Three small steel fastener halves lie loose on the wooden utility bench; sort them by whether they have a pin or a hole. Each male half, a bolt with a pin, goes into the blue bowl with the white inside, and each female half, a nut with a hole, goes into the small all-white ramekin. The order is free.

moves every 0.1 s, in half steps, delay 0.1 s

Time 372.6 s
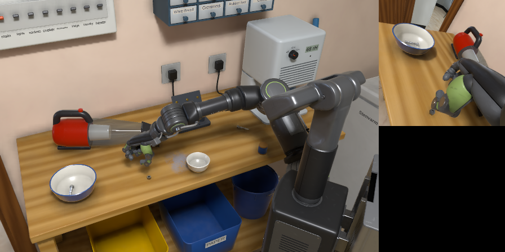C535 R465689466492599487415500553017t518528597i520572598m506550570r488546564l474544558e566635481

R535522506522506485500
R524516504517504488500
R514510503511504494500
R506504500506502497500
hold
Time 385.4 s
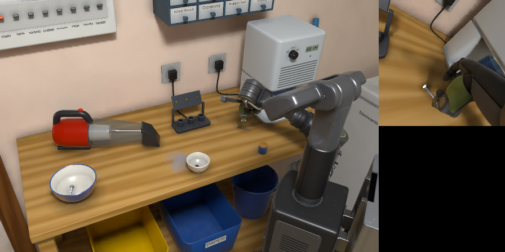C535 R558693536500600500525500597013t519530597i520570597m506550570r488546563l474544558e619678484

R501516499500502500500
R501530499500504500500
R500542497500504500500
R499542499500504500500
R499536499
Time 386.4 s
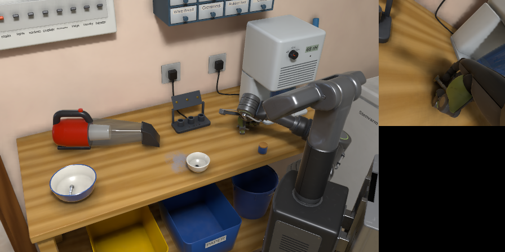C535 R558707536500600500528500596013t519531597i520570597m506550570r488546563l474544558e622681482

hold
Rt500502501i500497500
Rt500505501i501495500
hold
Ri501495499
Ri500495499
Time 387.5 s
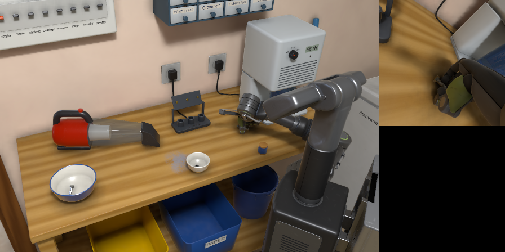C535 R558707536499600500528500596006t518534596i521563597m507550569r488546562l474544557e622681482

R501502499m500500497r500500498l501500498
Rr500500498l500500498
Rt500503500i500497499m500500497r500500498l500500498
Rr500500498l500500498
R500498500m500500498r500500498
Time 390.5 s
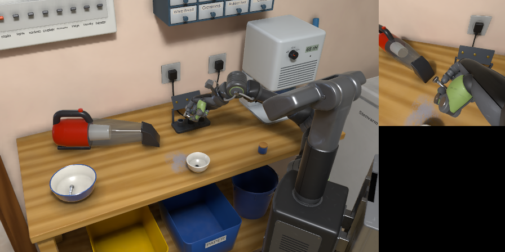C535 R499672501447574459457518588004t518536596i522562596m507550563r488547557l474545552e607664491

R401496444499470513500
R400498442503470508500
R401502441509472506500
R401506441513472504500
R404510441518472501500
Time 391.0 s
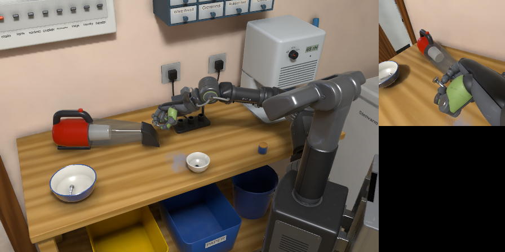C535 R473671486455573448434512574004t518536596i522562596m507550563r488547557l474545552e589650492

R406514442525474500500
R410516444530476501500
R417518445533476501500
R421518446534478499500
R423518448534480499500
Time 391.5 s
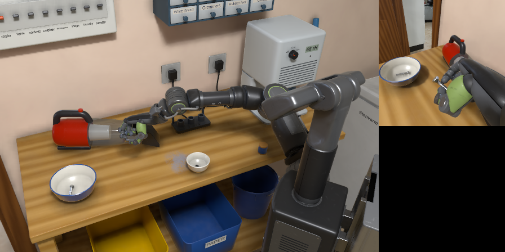C535 R451676472467585459418496558004t518536596i522562596m507550563r488547557l474545552e565643485

R423520448534480499500
R423520448534478499500
R423520448533478501500
R424518446533478501500
R423518445534478499500
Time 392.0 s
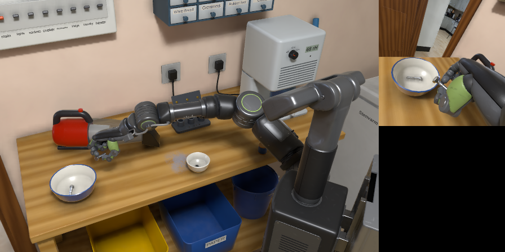C535 R431681459474594479409483537004t518536596i522562596m507550563r488547557l474545552e544645472

R423522448534480499500
R430534455530482501500
R440544464524486501500
R460554478514492500500
R477558492
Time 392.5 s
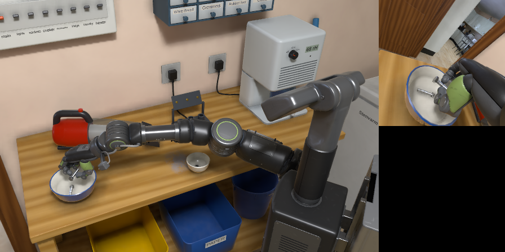C535 R414691449477597497404478519004t518536596i522562596m507550563r488547557l474545552e527657451

R486554500
R490546502
R494532497501500501500
R497518497
R499508499
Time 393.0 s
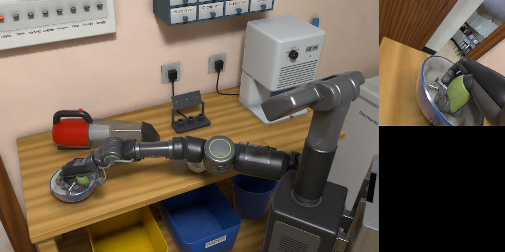C535 R411701449477597498404477519004t518536596i522562596m507550563r488547557l474545552e525664445

hold
hold
hold
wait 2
R504496499
hold
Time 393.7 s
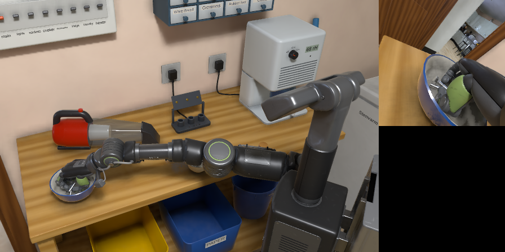C535 R411702449477597498404477519004t518536596i522562596m507550563r488547557l474545552e525664445

hold
hold
hold
Rt501502499i500499500
Rt499500500i500499500
Rt500499500i500501500
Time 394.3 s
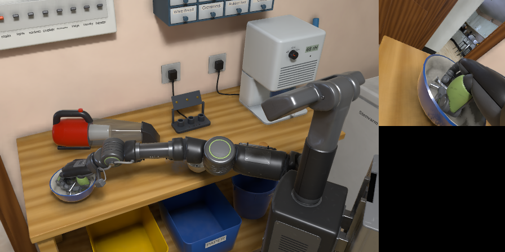C535 R411702449476597498404477519004t518535597i521562597m507550563r488547557l474545552e525664446

Rt500498500i500502500
Rt501498500i500502500
Rt500497500i499503500
Rt500498500i499505500m500500503r500500502l500500501
Ri499504501m500500505l501498503
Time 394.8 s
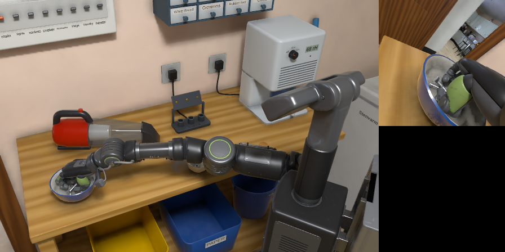C535 R411702449476597498404477519010t518532597i521566597m507550564r488547557l474545552e525664446

Rt500500501r500499504l500499504
Rm500500503
hold
hold
hold
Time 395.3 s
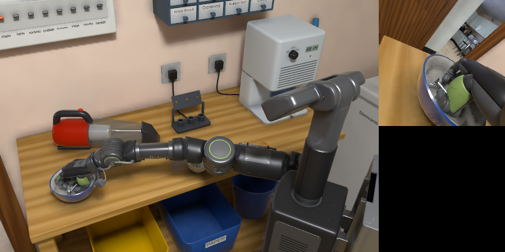C535 R411702449476597498404477519011t518532598i521568597m507550568r488546561l474544556e525664446

R501492499
R501482499
R503468497
R503456497
R503448500r500500501
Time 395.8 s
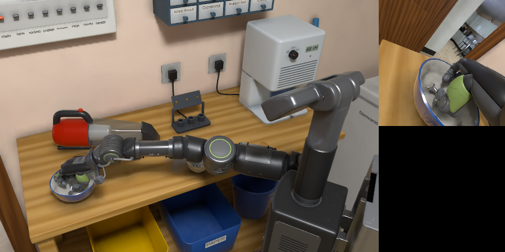C535 R412696449476597498404477519011t518532598i521568597m507550569r488546561l474544556e525662444

R504450499m500500501r500500502l500499501e495494456
R507450498t500498500i499503500m500500502e498486479
R516436504497500500500t500492500i499508500e508468532
R526422514492500500500t500492500i499508500e521458570
R533420518490498502500
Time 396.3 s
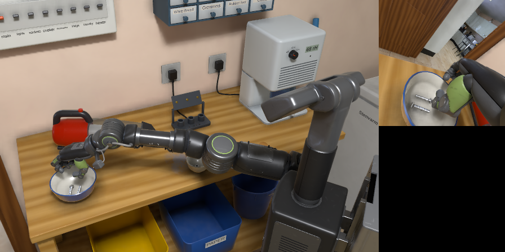C535 R414681450477597495404478520020t518526598i520575598m507550570r488546563l474544557e526656446

R533436515490498502500
R526458508492498500500l501500501
R516474504
R508488500
hold
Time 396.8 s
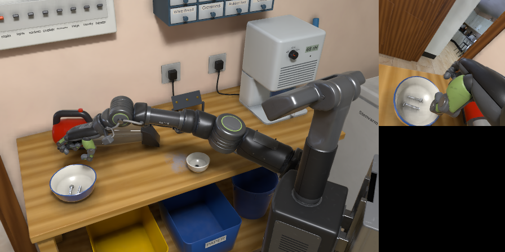C535 R419670453476597490404479520023t518524598i519577598m507550570r488546563l475543558e531651456

hold
hold
hold
hold
R501500499
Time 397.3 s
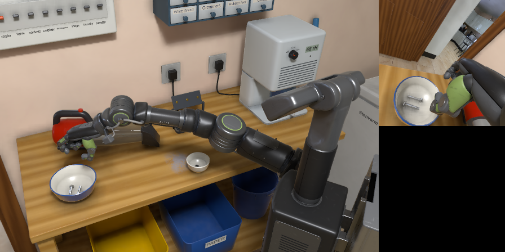C535 R420670453476597490404479520023t518524598i519577598m507550570r488546563l475543558e531651456

hold
R501500499
hold
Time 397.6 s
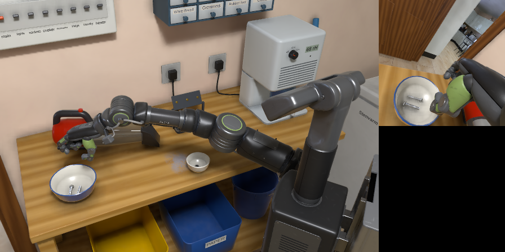C535 R420671453476597490404479520023t518524598i519577598m507550570r488546563l475543558e531651456

hold
hold
hold
hold
hold
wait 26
done
